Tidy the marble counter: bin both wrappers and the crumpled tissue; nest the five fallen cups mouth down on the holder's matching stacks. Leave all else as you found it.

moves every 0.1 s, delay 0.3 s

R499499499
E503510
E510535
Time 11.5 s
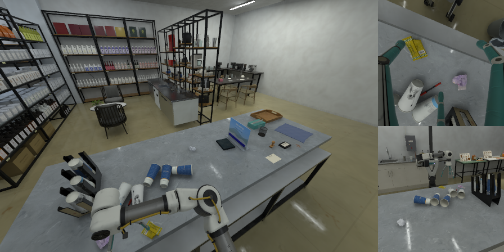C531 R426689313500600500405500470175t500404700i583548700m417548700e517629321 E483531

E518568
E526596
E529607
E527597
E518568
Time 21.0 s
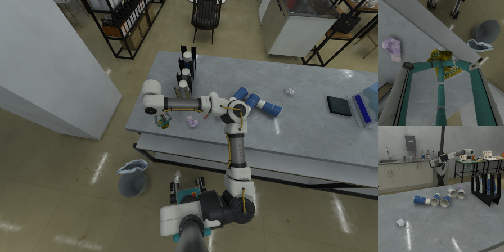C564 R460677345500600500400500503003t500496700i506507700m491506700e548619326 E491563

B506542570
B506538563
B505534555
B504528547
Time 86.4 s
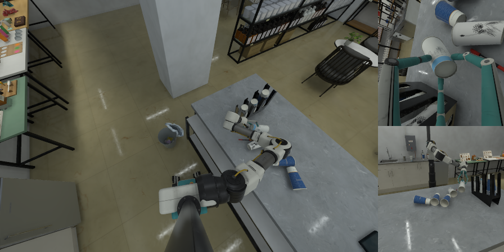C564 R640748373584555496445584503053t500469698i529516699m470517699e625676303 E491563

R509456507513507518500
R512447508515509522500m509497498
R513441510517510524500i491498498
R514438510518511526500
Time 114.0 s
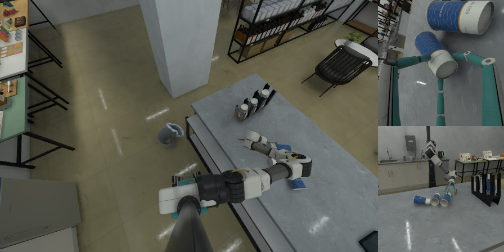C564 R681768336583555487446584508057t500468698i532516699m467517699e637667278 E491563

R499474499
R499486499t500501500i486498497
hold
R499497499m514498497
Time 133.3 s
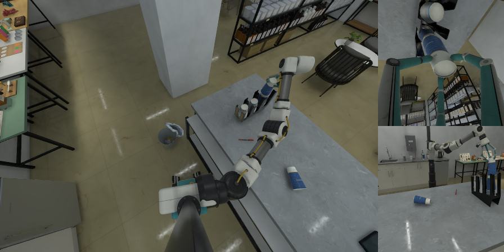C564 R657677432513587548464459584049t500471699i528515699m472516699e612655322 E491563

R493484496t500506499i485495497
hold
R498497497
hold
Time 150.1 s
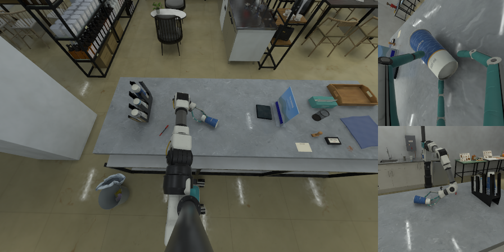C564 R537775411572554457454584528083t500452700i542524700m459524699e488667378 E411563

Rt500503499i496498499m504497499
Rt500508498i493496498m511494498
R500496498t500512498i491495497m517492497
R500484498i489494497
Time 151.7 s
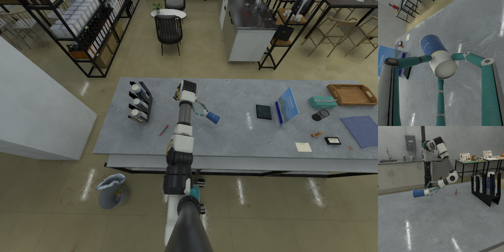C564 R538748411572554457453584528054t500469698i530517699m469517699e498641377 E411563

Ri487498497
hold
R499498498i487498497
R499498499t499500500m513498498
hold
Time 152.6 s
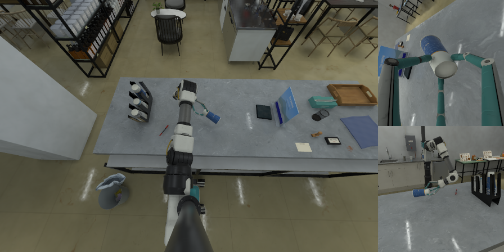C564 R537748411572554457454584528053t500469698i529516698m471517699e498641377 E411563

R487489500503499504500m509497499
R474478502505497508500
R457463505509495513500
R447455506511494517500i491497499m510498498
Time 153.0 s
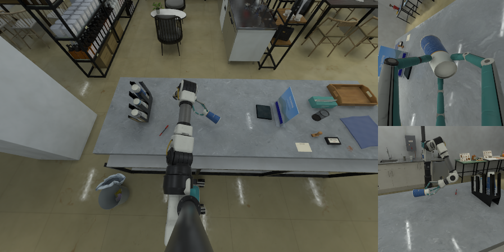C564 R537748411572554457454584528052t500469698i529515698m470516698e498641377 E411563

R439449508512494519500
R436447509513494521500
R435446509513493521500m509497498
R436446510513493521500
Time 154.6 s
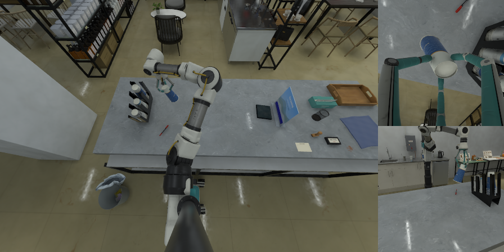C564 R455690428504599516405499530052t500469698i529516699m471517699e523605357 E411563

R429462508511494517500
R425469507509496513500
R420481504506497509500i490498498
R419489502e442516525
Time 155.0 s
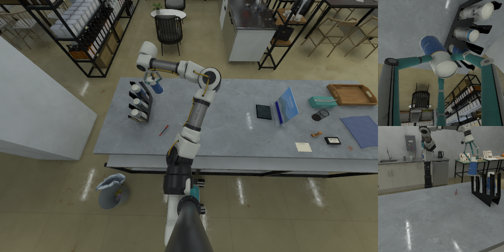C564 R428672434477592530406470519052t500469698i529516699m471517699e523607359 E411563

R427496501e440516522
R438498500e445514516
R457499499e459511510
R473498498
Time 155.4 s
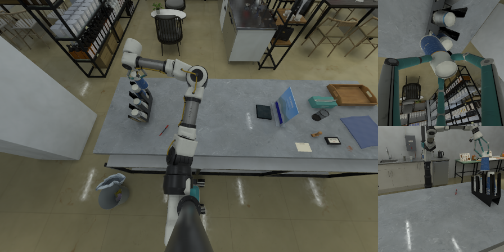C564 R401665436467588535409461513052t500469698i529516699m471517699e509609365 E411563

R488498498
R496497498
hold
hold
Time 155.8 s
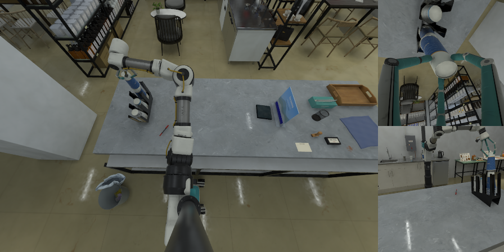C564 R387665436467588535409461513052t500469698i529516699m471517699e494612369 E411563

Rt500501500i489498498
hold
hold
R503498498
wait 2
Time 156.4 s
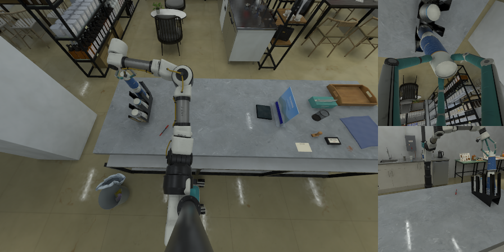C564 R385665436467587536409460513052t500469698i529516699m471517699e493612369 E411563

hold
R502499498
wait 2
R503501499500499501500
R504504499500498502500
R504510501499498502500
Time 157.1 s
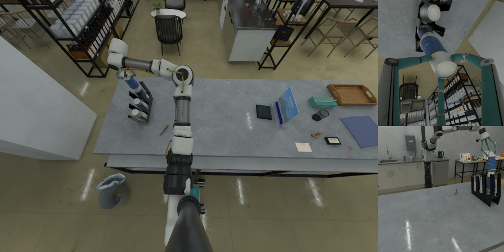C564 R386665436467587535409460513052t500469698i529516699m471517699e494612369 E411563

R503515503499499502500
R502520504
R501522505
R502526506
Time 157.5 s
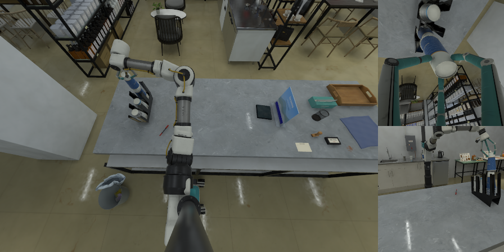C564 R386666436465587535410458512052t500469698i529516699m471517699e495613370 E411563

R502530507
R502535508
R501539509
R502538508m510498498
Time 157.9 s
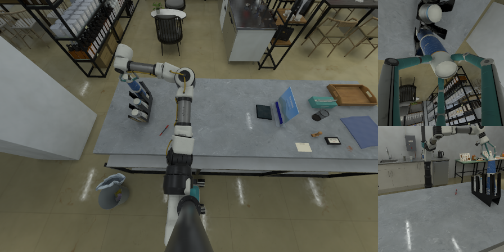C564 R386674439464587534410458512052t500469698i529516699m471517699e496617371 E411563

R502535508e494515506
R502532506
R502530506
R502530505
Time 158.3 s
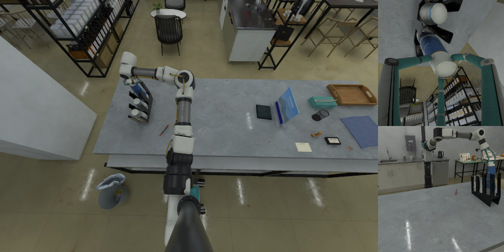C564 R386687442464587534410458512052t500469698i529516699m471517699e495622373 E411563

R502529506m511497498
R501524504t500501500i488497497m512497498
R502519503i491498498m509498498
R501512501t500501500i496499500m504499500
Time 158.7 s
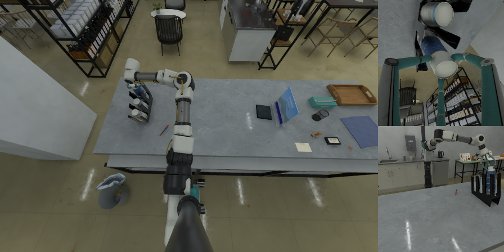C564 R387699445464587534410458512053t500469698i530516699m470518699e494626375 E411563

R501507501t500499500i499500500m501500500
R501503500i499500500m500501500
R502502499t500497500i500501500m500501500
R502500499t500497500i500501500m499501500
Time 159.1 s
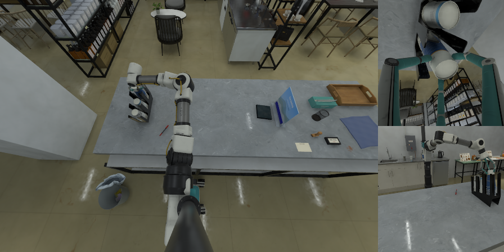C564 R387706446464587534410458512056t500469698i532517699m468518699e493629375 E411563

Rt500493501i503503500m496502500
Rt500492501i504504500m495503500
R501498498m496502500
Rt500497500i501501500m500500501
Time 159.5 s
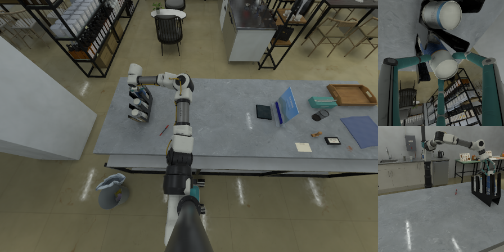C564 R387708447464587534410458512061t500466698i534518700m466520699e493629376 E411563

Rm501499500
R501496497t500499500
R501483493
R502467489t500497500i502501500m498502500
R509452484t500491500i507504500m493504500
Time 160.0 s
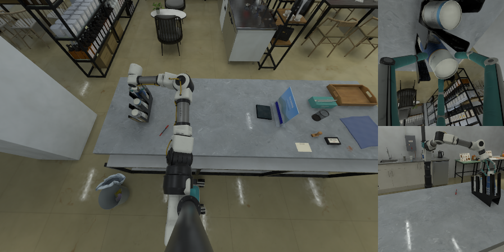C564 R387708447464587534410458512072t500458699i537521699m463521700e493629375 E411563

R521447482t500486500i512507500m488507500
R544454484t500484500i514508500m486508500
R565467488t500487500i512507500m488507500e548463476
R580479491t500493500
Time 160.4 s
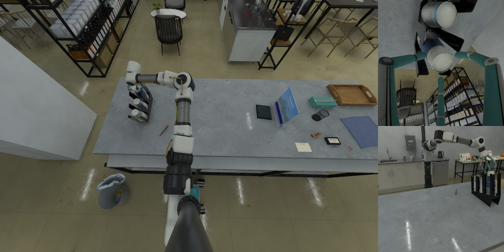C564 R387700444464587534410458512078t500454699i539523700m461523699e495626374 E411563

R584485493
R575487494
R563490495
R545493496
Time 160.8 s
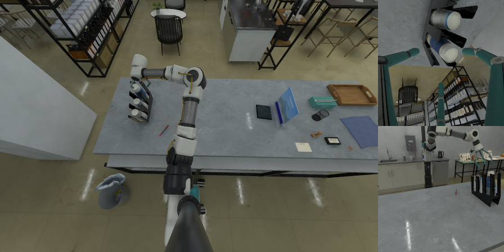C564 R405687440463586535410457512113t500437699i555532700m446531699e510611366 E411563

R530495497
R515497498
R506498498
hold
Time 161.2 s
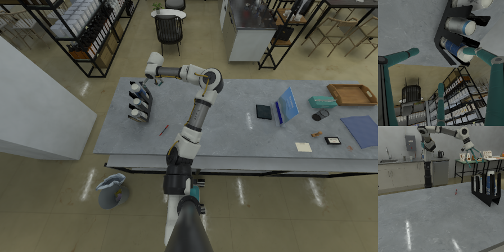C564 R427683439463586534410457512115t500436699i555532700m445532699e527607357 E411563

hold
hold
hold
hold
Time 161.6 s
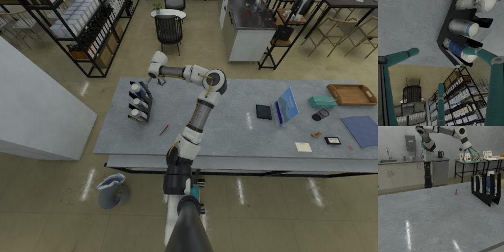C564 R431683439464587534410458512115t500436699i555532700m445532699e529606356 E411563

R498499499
hold
hold
R499498499
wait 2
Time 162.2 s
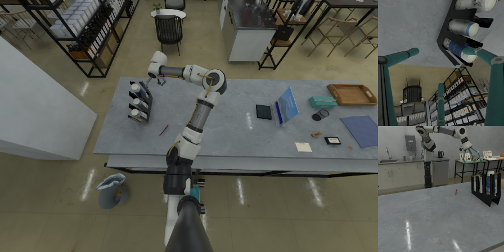C564 R431683439464587534410458512115t500436699i555532700m445532699e529606356 E411563

hold
R500499498
hold
hold
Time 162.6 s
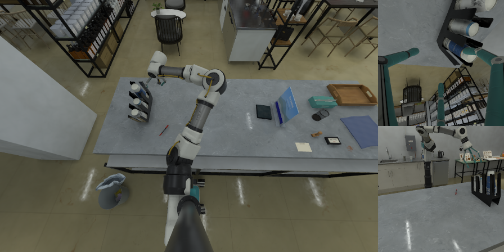C564 R430683439464587534410458512115t500436699i555532700m445532699e529606356 E411563

hold
hold
hold
hold
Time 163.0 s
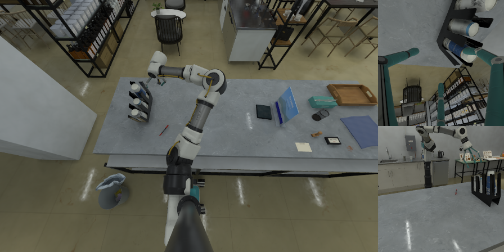C564 R430683439464587534410458512115t500436699i555532700m445532699e529606356 E411563

done
